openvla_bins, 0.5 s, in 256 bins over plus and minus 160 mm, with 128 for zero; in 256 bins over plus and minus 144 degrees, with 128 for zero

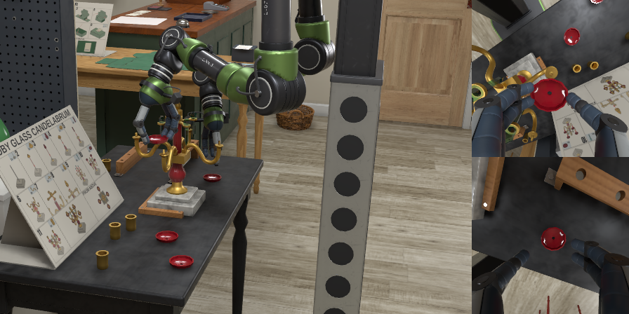R -70 -3 2110, -3 95 31, -28 -31 91, 63, tips 0 -41 146, 12 39 147, -12 39 147. L -201 -54 1781, -2 94 35, -73 22 -65, 47, tips 0 32 145, 12 -32 146, -12 -31 147. Base. Camera 1491, 3 -95 -32

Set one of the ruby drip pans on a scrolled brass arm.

128 142 134 128 128 128 127 128 128 128 128 128 128 128 128 128 128 128 128 128 128 128 65 128 128 128 128 128 128 128 128 128 128 128 128
